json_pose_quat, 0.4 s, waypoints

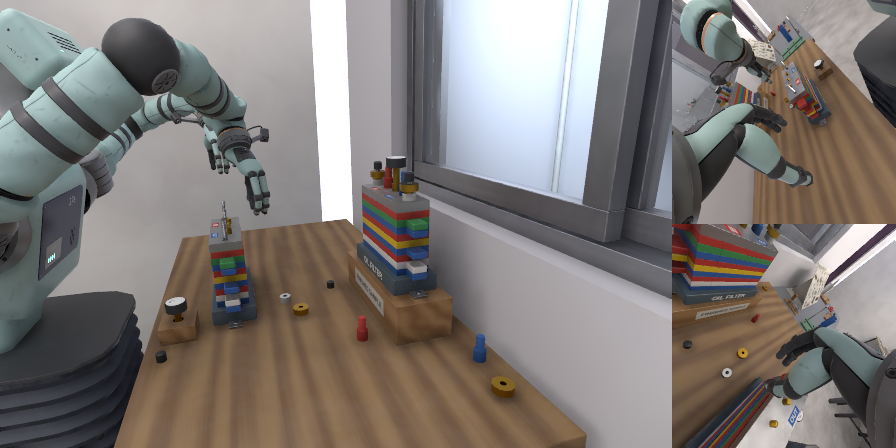R 484 -30 1000, 1 1 -100, 25 -97 -1, 31, tips 13 18 104, 20 62 105, 5 61 105. L 412 260 1041, 1 0 -100, -31 95 0, 71, tips 13 2 104, 20 -81 105, 5 -81 105. Base. Camera 450 -800 1180, 23 93 -28, 97 -25 -5
{"right": {"position": [0.484, -0.030, 1.000], "rotation": [0.005, -0.992, -0.124, -0.006], "gripper": 0.031, "thumb": [0.013, 0.018, 0.104], "index": [0.020, 0.062, 0.105], "middle": [0.005, 0.061, 0.105]}, "left": {"position": [0.412, 0.260, 1.041], "rotation": [0.003, -0.156, 0.988, 0.002], "gripper": 0.071, "thumb": [0.013, 0.002, 0.104], "index": [0.020, -0.081, 0.105], "middle": [0.005, -0.081, 0.105]}, "base": [0.000, 0.000, 0.000]}

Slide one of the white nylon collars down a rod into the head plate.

{"right": {"position": [0.513, -0.043, 0.906], "rotation": [0.001, -0.986, 0.164, -0.005], "gripper": 0.034, "thumb": [0.012, 0.016, 0.104], "index": [0.020, 0.064, 0.105], "middle": [0.005, 0.063, 0.105]}, "left": {"position": [0.413, 0.260, 1.041], "thumb": [0.013, 0.003, 0.104], "index": [0.020, -0.082, 0.105], "middle": [0.005, -0.082, 0.105]}}
